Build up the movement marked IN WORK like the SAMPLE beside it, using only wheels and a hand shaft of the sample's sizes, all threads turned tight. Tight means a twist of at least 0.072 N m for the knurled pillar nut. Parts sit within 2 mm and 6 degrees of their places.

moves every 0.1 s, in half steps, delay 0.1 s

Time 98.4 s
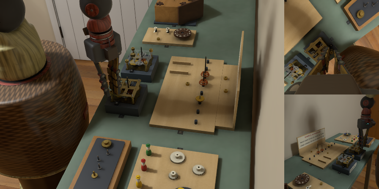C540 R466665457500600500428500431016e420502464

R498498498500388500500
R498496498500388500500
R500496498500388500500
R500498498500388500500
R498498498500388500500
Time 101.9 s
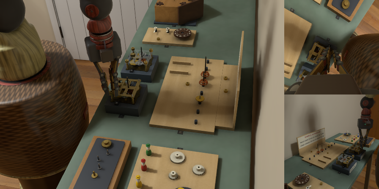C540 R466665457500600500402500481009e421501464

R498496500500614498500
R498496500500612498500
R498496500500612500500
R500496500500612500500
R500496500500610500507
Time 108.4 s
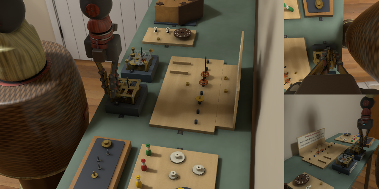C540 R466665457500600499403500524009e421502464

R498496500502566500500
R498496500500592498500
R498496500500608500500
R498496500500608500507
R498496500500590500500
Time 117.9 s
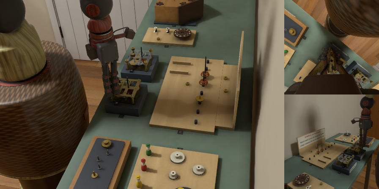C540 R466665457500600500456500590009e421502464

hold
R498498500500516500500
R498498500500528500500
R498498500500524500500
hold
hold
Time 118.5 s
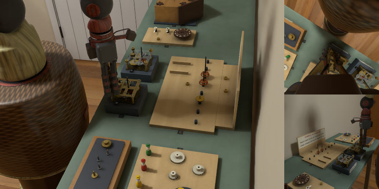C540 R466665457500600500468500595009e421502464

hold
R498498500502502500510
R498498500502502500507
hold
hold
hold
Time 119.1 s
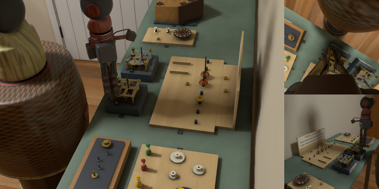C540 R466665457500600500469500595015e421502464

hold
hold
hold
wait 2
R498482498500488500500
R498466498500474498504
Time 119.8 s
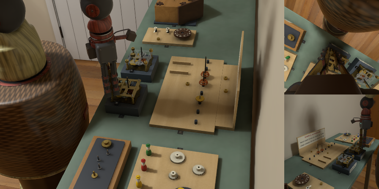C540 R466665457500600500469500595016e421502464

R500444498500448498500
R504436501500426500500
R525446507500406500500
R546468514500392502500
R576488524500386502500
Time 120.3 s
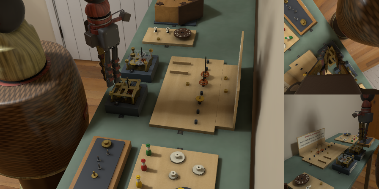C540 R467653458501600500427501569020e409498466

R601496533500386500500
R614498538502386500500
R616496539502386500500
R616496541502386500500
R616498541502386498500
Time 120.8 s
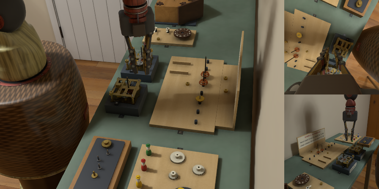C540 R492652466499600500403499476020e428501467

R616498539502390498500
R612498536502398498500
R592502528502416500500
R567512521502438498500
R536534511502464498500
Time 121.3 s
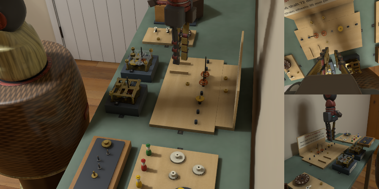C540 R521652476499600499460499408020e448508471

R513556504
R500572500502496498500
R500574498
R497562496
R497544496
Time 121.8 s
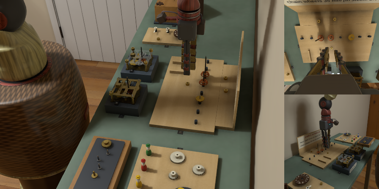C540 R526667478499600500476500403020e460516473

R498518498
R496504499
hold
hold
hold
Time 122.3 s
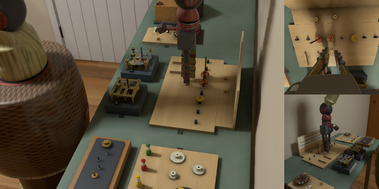C540 R526673478500600500476500403020e463520473

hold
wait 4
R498508498
R498518498
R498524498
R500518498
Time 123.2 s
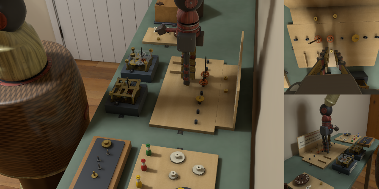C540 R526675478500600500476500403020e464521473

R498510498
hold
hold
R498496498500500500487
hold
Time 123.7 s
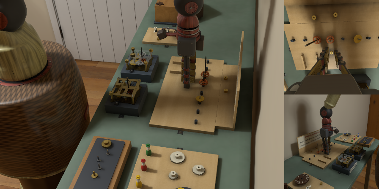C540 R526678478500600500476500403020e466522473

hold
hold
hold
hold
hold
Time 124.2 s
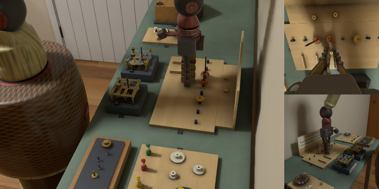C540 R526678478500600500476500403010e466523473

hold
hold
hold
R498482498
R498464498
R500434500
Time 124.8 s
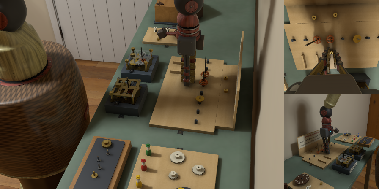C540 R526677478499600500476500403009e466522473

R498412498
R500400498
R496406499500498500500
R490430499500488502500
R478456499500472502500
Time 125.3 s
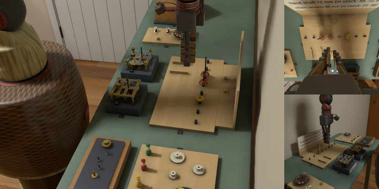C540 R525655478500600500477500403009e454511472

R459480497500448502500
R441490496500426500500
R421496496500406500500
R409496496500396500500
R405498496500390502500
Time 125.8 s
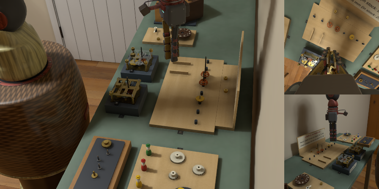C540 R515652478500600500526500403009e443506471

R405498496500390502500
R405498496500390502500
R404496494500390500500
R404498494500388500500
R404498494500388502500
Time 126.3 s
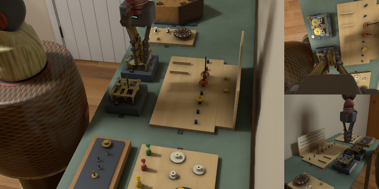C540 R488652477501600500597499476009e425500471

R415498497500390502500
R429498497500390502500
R449508497500390502500
R467520496500392502500
R484534498500400502500
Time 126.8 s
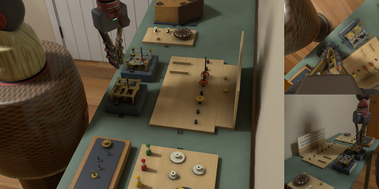C540 R470653476500600500575500566009e411498469

R494542499500414502500
R498536498500440500500
R498524498500462498500
R496508499502482498500
hold
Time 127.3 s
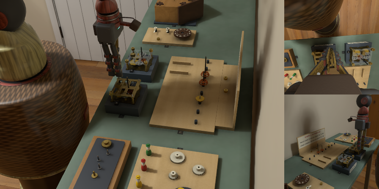C540 R469662476500600499527501596009e419501470

R498496498500500500500
R500498498
R500498498500500500500
hold
hold
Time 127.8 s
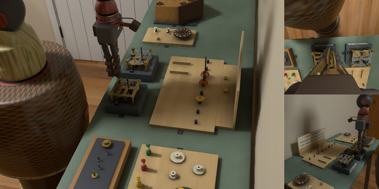C540 R469662476500600500526500597009e420501470

hold
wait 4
R504502497
R510506497
R510508497
R504506497
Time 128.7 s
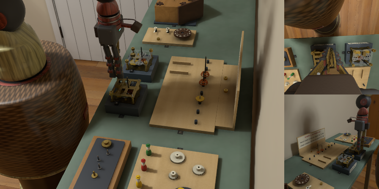C540 R471663476500600500526500597009e421502470

R498506498
R498504498
R498504498
hold
hold
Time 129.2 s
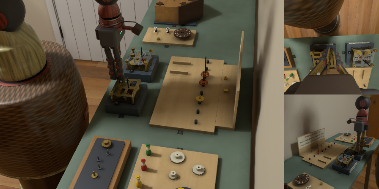C540 R471665476500600500526500597009e424502471

R498498498500522500500
R500498498500546500500
R500498498500576500500
R500498498500598498500
R500498498500612498500
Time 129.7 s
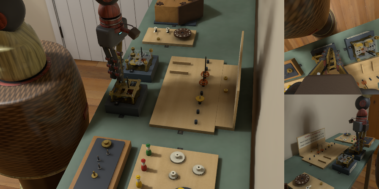C540 R471665476500600500560501580009e424502471

R500498498500614500500
R500498498500614500500
R500498498500614500500
R498498498500614498500
R498498498500614498500
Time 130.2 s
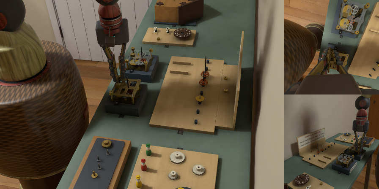C540 R471665476500600500600500493009e424503471

R498498498500614500500
R498498498500614500500
R498498498500614500500
R498498498500614500500
R498498498500614500500
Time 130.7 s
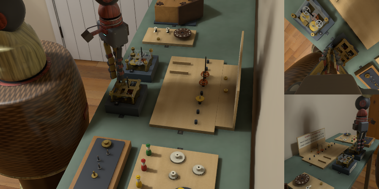C540 R471665475500600500548500412009e424503471

R498498498500614498500
R498498498500614498500
R498498500500608500500
R498498500502584500500
R498498500500558500500
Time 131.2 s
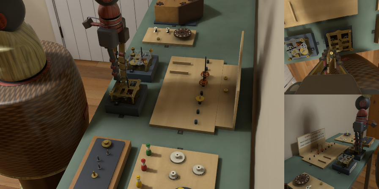C540 R471665475499600500455499411009e424503470

R498498500500542498500
R498498500500538500500
R498498498502536500500
R498498500502542500500
R498498500500566498500
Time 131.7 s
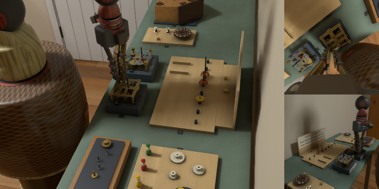C540 R471665475499600500425500433009e424503470

R498498500500594498500
R498498500500610500500
R498498500500614500500
R498498500500614500500
R498498500500608498500
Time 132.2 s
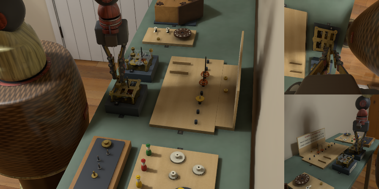C540 R470665476500600500400500502009e424503471

R500498500500584498500
R500498500500558500500
R500498500502542500500
R500498500502538500500
R498498500500536498500
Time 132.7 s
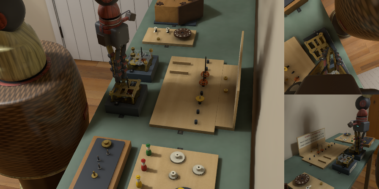C540 R470665476500600500426500567009e424503471

R498498500500538498507
R500498500500544500500
R500498500500546500500
R498496498500532500500
R496496499500510500500
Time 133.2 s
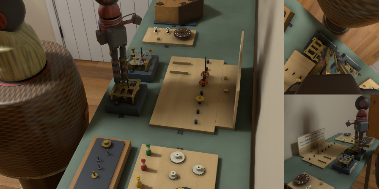C540 R471665476500600500455500589016e424503471

R498496498502480500500
R498496498502454500500
R497496496500426500500
R497498496500402500500
R498498498500390500500
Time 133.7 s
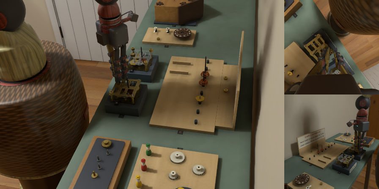C540 R471665476500600500427500568016e423502470

R498498498502388500500
R498496498502388500500
R497498496500388500500
R497498496500386500500
R498498498500386500500
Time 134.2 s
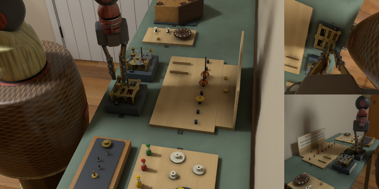C540 R470665476500600500403500477016e423502470

R500496498502388500500
R500496498502388500500
R500498498500388500500
R498498498500388500500
R498498498500388500500
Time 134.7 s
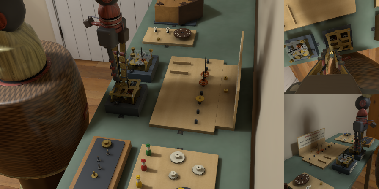C540 R471665476500600500466500406016e423502470

R498496498500388500500
R500498498500388500500
R500498498502388500500
R500498498502388500500
R498496498500388500500
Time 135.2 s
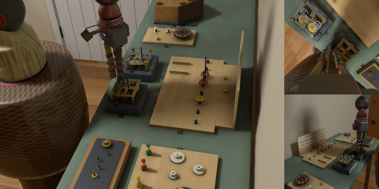C540 R471665476500600500551500414016e424503470

R498496498500386500500
R498496500500386500500
R500498500500388500500
R500498500500392498491
R498498498502410500500
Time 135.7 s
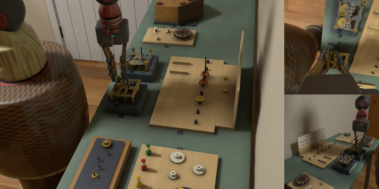C540 R471665476500600499600500505016e424502471

R496498499502434500500
R498498498500464500500
hold
hold
hold
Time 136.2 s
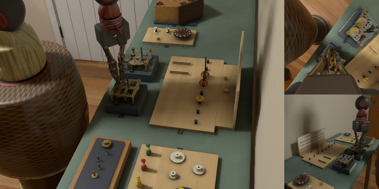C540 R471665476500600500590500544010e424502471

hold
hold
R500498498500522500500
R500498498500546500500
R500498498500576498500
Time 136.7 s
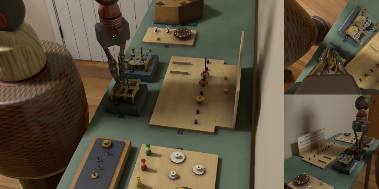C540 R471665476500600499594501535009e424502471

R498498498500598498500
R498498498500610500500
R498496498502612500500
R498496498500612500500
R498496498500612500500
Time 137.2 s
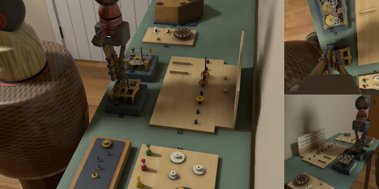C540 R471665475500600500587500451009e424503471

R498496498500612500500
R498496498500608500500
R498496498500584500500
R498496498500558500500
R498496498500542498500
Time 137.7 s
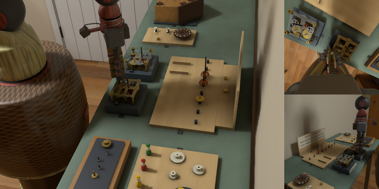C540 R471665475499600500519500402009e424503471

R498496498500536498500
R498496498500536500500
R498496498500542500500
R498496498500566500500
R498496498502592500500
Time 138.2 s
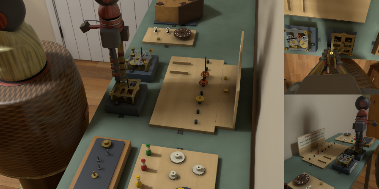C540 R471665475500600499483499401009e424503471

R498496500502608500500
R498496500500612500500
R498496500498612500500
R498496500500608498500
R498496500500584498500
